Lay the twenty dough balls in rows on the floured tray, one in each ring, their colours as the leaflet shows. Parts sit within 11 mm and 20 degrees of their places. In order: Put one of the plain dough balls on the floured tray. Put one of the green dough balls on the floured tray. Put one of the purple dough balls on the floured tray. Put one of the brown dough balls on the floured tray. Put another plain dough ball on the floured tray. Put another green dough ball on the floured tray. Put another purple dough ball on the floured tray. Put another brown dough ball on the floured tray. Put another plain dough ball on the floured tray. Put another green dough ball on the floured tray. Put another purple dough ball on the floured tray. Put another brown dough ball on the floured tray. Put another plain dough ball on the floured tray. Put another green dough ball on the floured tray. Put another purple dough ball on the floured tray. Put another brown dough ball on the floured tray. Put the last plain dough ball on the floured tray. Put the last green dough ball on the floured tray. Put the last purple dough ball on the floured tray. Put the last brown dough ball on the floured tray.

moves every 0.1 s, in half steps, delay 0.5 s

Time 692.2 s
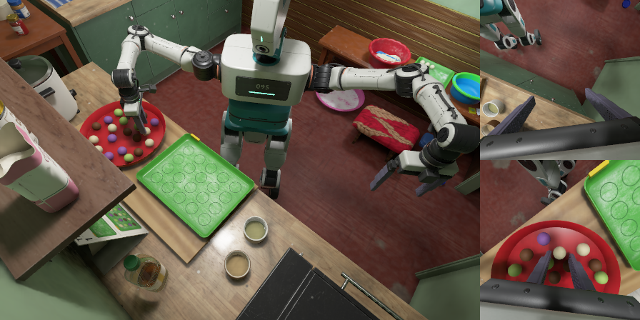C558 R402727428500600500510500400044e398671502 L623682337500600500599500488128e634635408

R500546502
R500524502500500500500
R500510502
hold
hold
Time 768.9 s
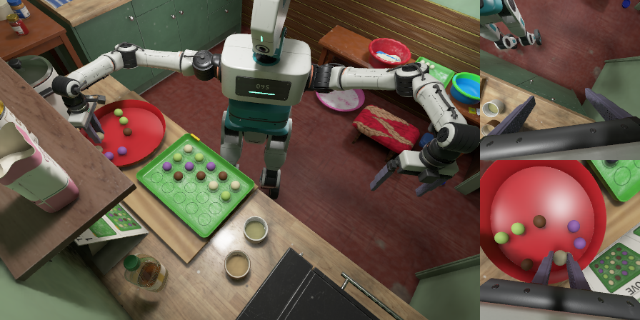C558 R365721408499600500500500400033e390674477 L623681337500600500599500488128e634635408

R601500450
R601498450
R603500450
R600500448
R600500448
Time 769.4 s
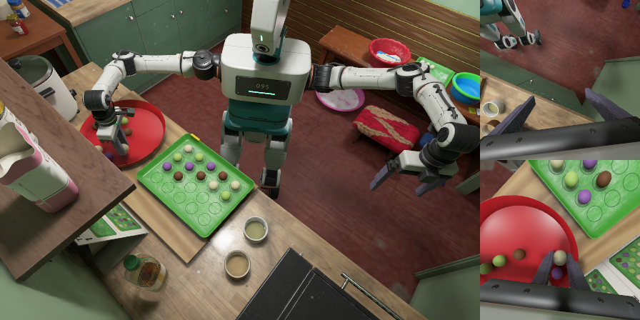C558 R393721395499600500500500400033e390676467 L623681337500600500599500488128e634634408

R601500450
R601502450e532490419
R601504450e536474423 Le500498500
R599510450e541476429
R589536455e541500435
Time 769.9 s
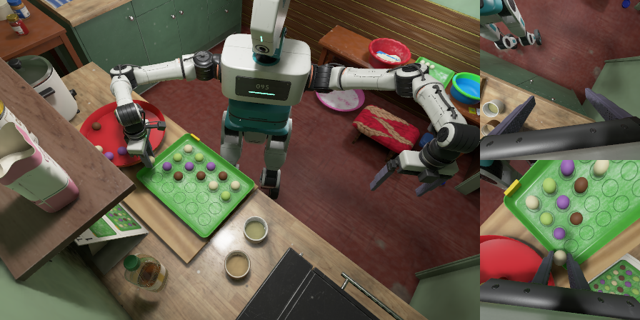C558 R421721381500600500500500400033e392677448 L623681337500600500599500488128e634635408

R573560462e536518449
R543566479
R515556491500500498511
R502532500
R500510500
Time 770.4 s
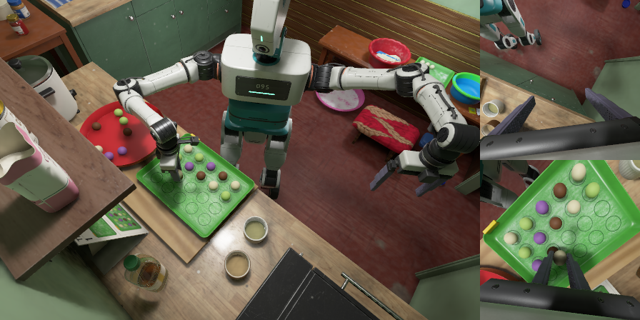C558 R449723367499600500500500400033e402674426 L623681337500600500599500488128e634635408

hold
R500500500
hold
hold
R500466500
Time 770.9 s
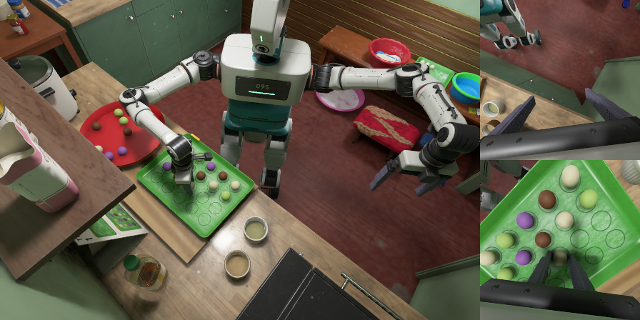C558 R457736363500600501500501400044e408679419 L623681337500600500599500488128e634635408

R494434504
R472436528498502500500
R446458556500506502500
R429478571500510500500
R425494574502512500500
R425500576502514500500
R425500576502514500500
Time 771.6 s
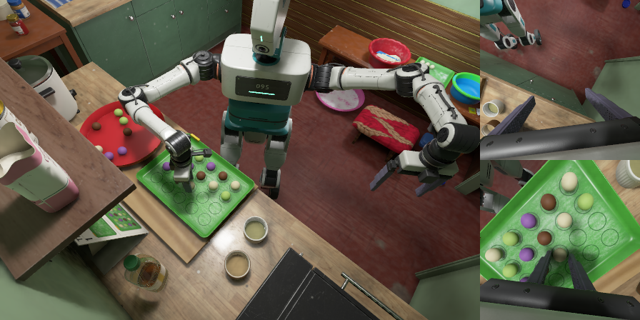C558 R456727364500600500500500400044e406675421 L623682337500600500599500488128e634635408

R425500576502514500500
R425502576502514500500
R425502576502514500500
R425500576502512502500
R425498576502512502500
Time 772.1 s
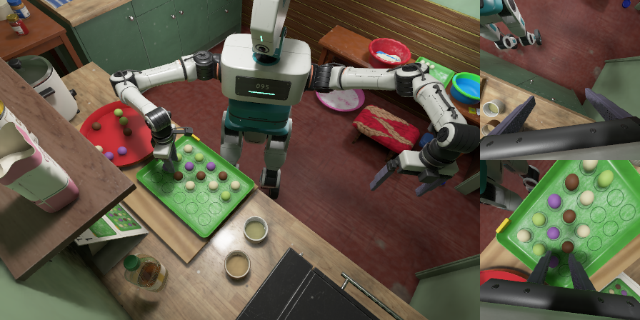C558 R438723382500600499490499400044e395675440 L623681337500600500599500488128e634635408

R425500576502514500500
R425500576502514500500e515500595
R425500576500514500500e521508589
R425500576500514502500e526508582
R425500576502514502500e530496574
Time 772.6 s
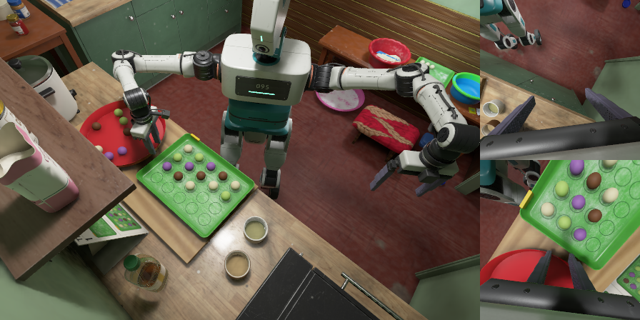C558 R416723404500600500477500403044e390674475 L623681337500600500599500488128e634635408

R427500576502514500500e533478570
R425500576502514500500e535464562
R425500574500514502500
R425500574500514502500
R425502576500510502500
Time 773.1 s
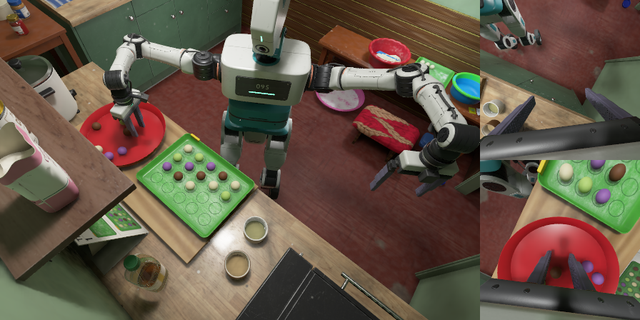C558 R397723423500600499465499406044e395675496 L623681337500600500599500488128e634635408

R429506571500508502500
R453516546
R481522519
R494516504
hold
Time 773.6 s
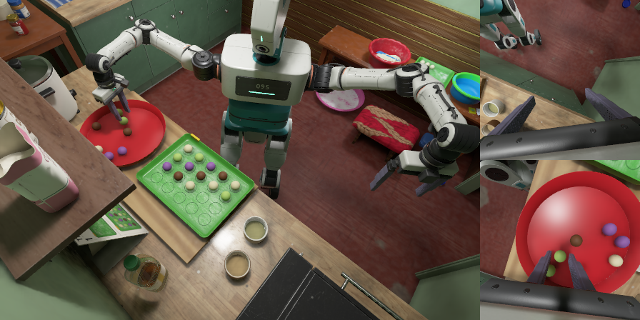C558 R376723444501600500453500412044e404669512 L623681337500600500599500488128e634635408

hold
hold
R502526500e500512502
R504552502502500500489
R502546502
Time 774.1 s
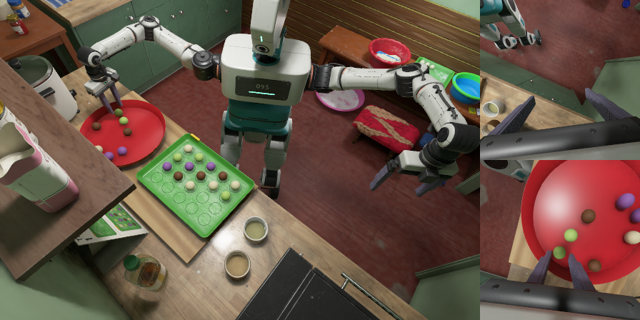C558 R366727455500600500450500413044e407669517 L623681337500600500599500488128e634635408

R500526502500500500500
hold
R500508500
R500504500
hold
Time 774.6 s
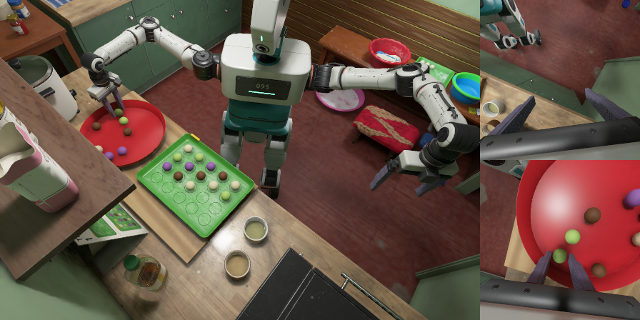C558 R366735455500600501450500413036e407670517 L623681337500600500599500488128e634635408

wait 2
R500466500
R506434496
R528430472500498500500
R552446446500494500500e486478479
R565468433500490500500e482480471
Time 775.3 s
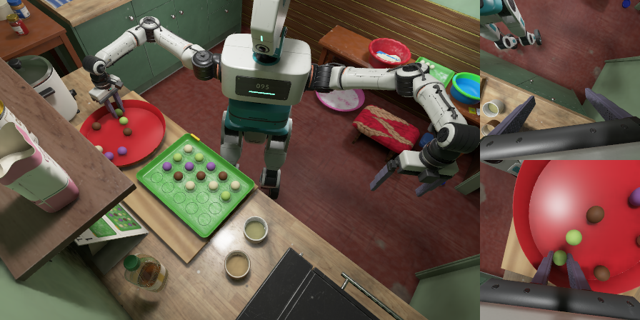C558 R366736455500600500450500413033e407671517 L623682337500600500599500488128e634635408

R573488428500488498500
R575498426500488498500
R573500426500488498500
R573500426500488500500
R573500426500488500500
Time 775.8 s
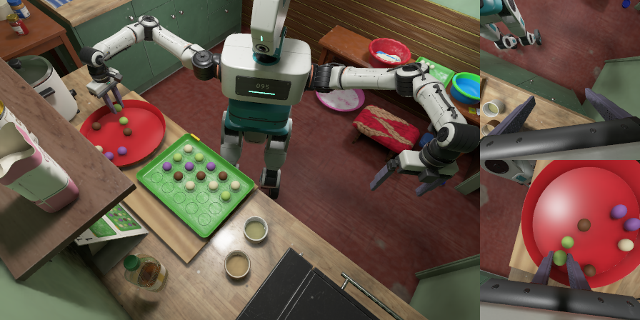C558 R372722449499600500452500412033e406667515 L623681337500600500599500488128e634635408

R573500426498488498500
R573500426498488498500
R575500426500488498500
R575500426500486500500
R573500426498486500500
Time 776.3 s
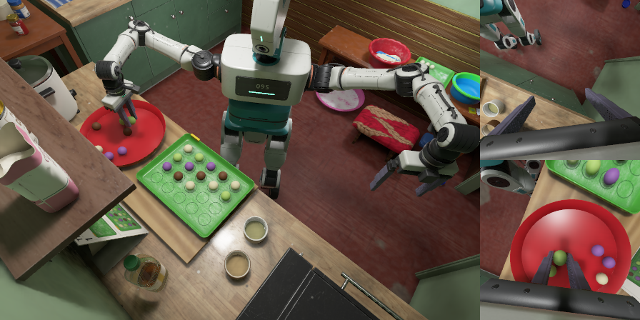C558 R392721429499600501462501407033e398667502 L623681337500600500599500488128e634635408

R573500426498488498500e496526390
R573500426500488498500e504518387
R573500426500488500500e514516391
R575500426498488500500e524514392
R575500426498488498500e529498402
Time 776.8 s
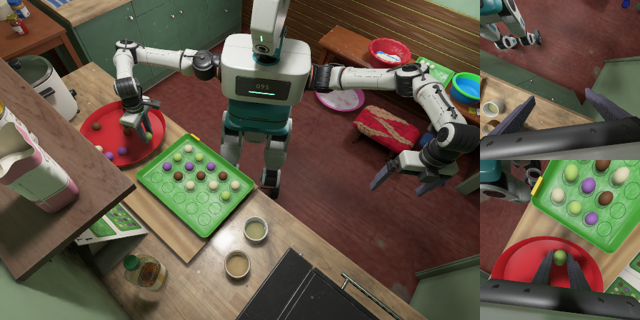C558 R415721407499600501475500403033e390675471 L623681337500600500599500488128e634635408

R573500426498486498500e533478409
R573500426498486500500e540470415 Le500500502
R575500426498488500500e546466418
R573500426498488500500e552478420
R573504426498490498500e558488423
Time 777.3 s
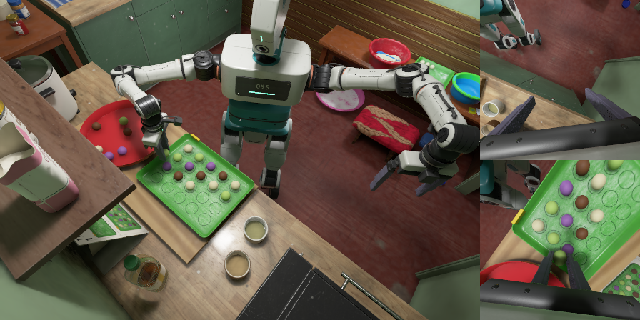C558 R435721387500600501486501401033e395679441 L623681337500600500599500488128e634635408

R573514428498494498500
R565536435
R554558444
R532566468
R511556487498498498510
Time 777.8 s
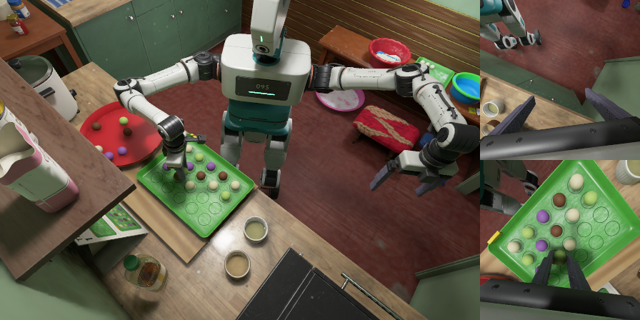C558 R453721368499600501497501400033e405673422 L623681337500600500599500488128e634635408

R500534498
hold
hold
hold
hold
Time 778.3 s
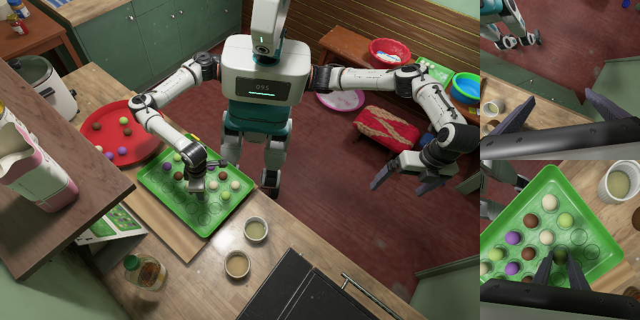C558 R469732353499600501500501400033e420676407 L623681337500600500599500488128e634635408

hold
hold
R500466500
R494434502
R467436518
R437458537
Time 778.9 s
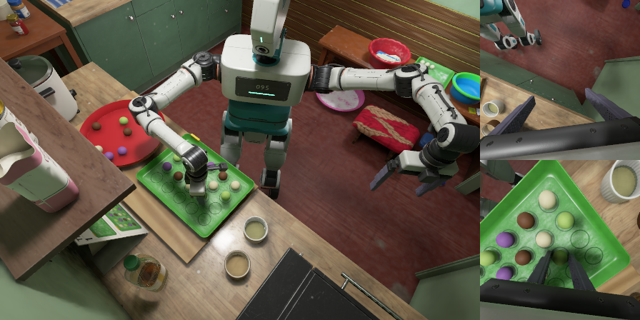C558 R469736353500600500500500400043e419678408 L623681337500600500599500488128e634635408

R419480546
R414494551
R414500551
R414500551
R412500551
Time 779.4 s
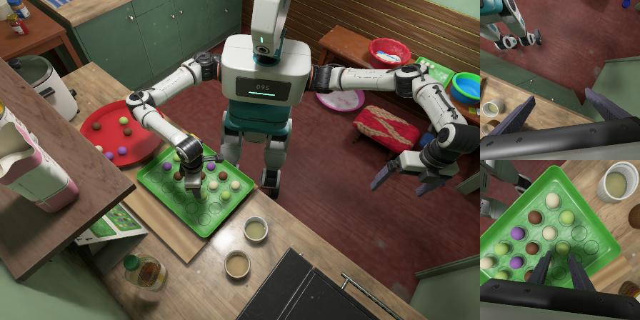C558 R464725356500600499500499400043e417674409 L624682337500600500599500488128e634635408

R412500551
R414500551
R414500551e473498572
R414500551502502502500e478494576
R414500551
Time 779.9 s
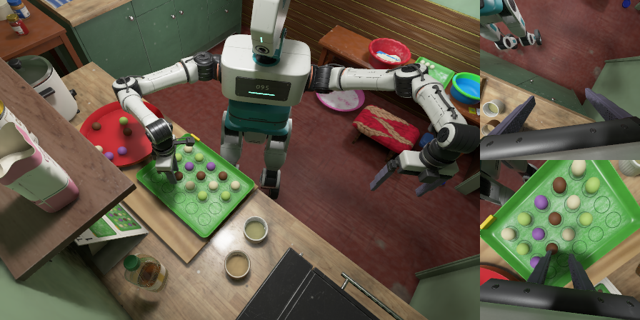C558 R438723371501600499500499400043e399675432 L623681337500600500599500488128e634635408

R414500551
R412500551
R412500551
R414500551
R414504551
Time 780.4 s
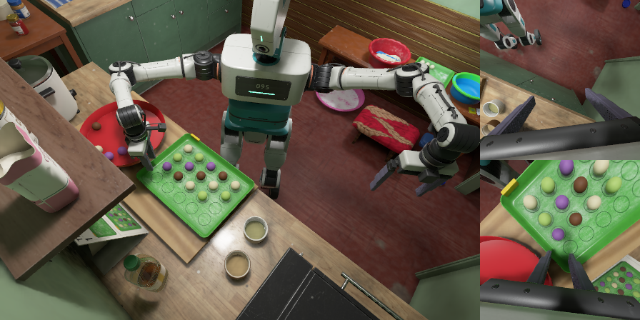C558 R417723383500600500500500400043e392674449 L623681337500600500599500488128e634635408

R417508548
R446514532
R477520514
R494516502
hold
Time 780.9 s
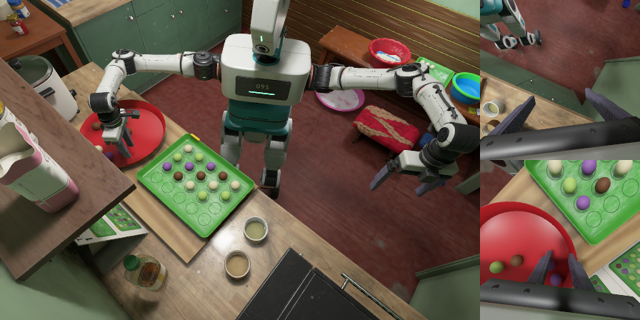C558 R390723398500600500500500400043e390675471 L623681337500600500599500488128e634635408

hold
hold
R502528500
R502552500500500500489
R500546500
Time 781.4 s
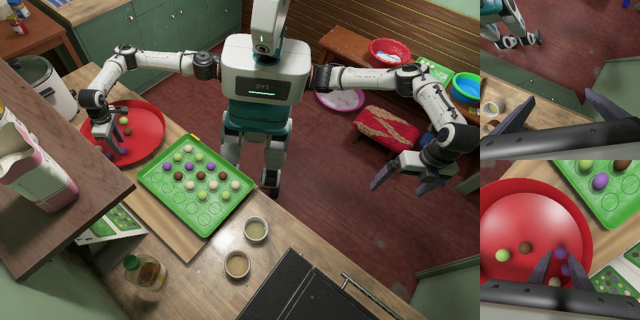C558 R382727403500600500500500400043e390675476 L623681337500600500599500488128e634635408

R500526500
R500512500
hold
hold
R500502500500498500497
R500502500
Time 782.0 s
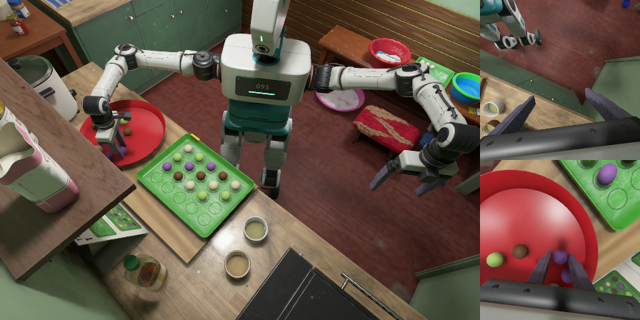C558 R383735403500600500500500400043e390675476 L623681337500600500599500488128e634635408

hold
hold
R500468500
R506434498
R535428479
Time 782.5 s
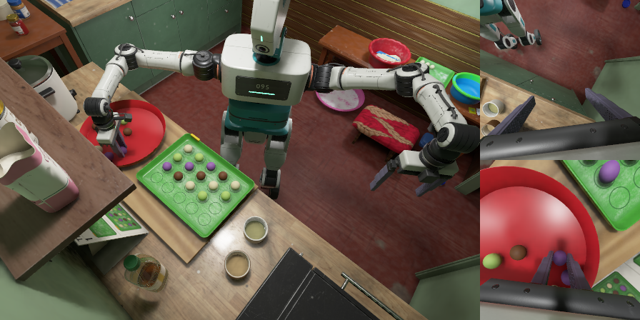C558 R383736403500600500500500400033e390675477 L623681337500600500599500488128e634635408

R565444459
R584468446502500500500
R592488443
R594498443e505494429 Le500500500
R594500443
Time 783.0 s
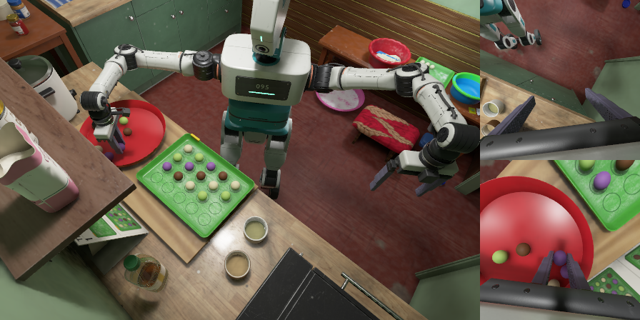C558 R384727402500600499500499400033e390675476 L623681337500600500599500488128e634635408

R592498443
R592502443
R594502441
R594500443
R592498443
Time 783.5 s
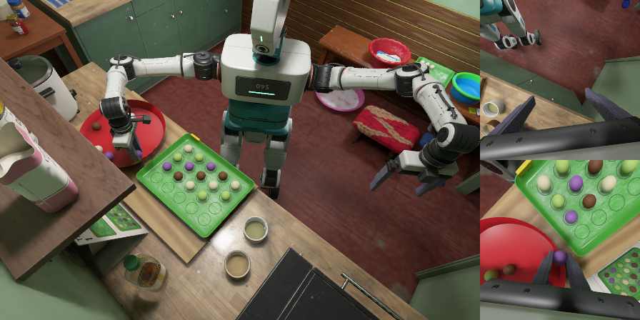C558 R408721387499600500500500400033e390675459 L623681337500600500599500488128e634635408

R592500443e542492423
R592500443e548490424
R592500443e558492421
R594500441e563492427
R594500441
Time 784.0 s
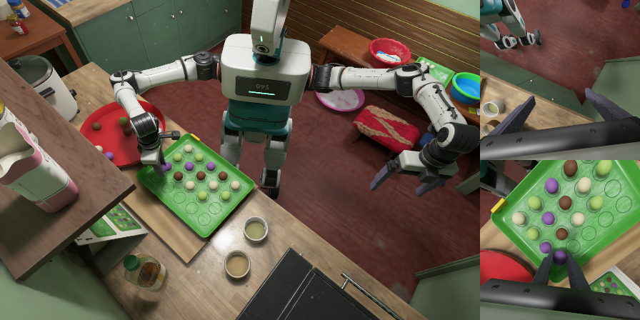C558 R434721372500600501500501400033e397674436 L623681337500600500599500488128e634635408

R592504443
R590512445
R582536450
R569560457
R540566473
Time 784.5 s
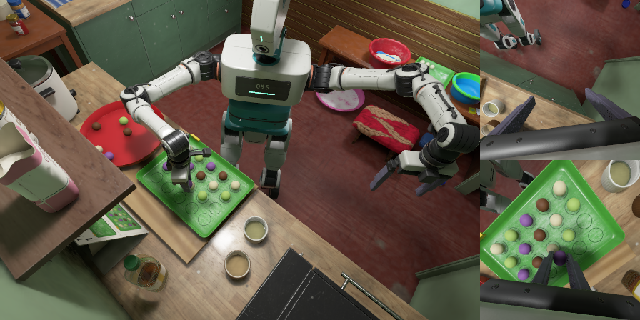C558 R459721356500600501500501400033e412672414 L623682337500600500599500488128e634635408

R513556491498500498511
R500534498
hold
hold
hold
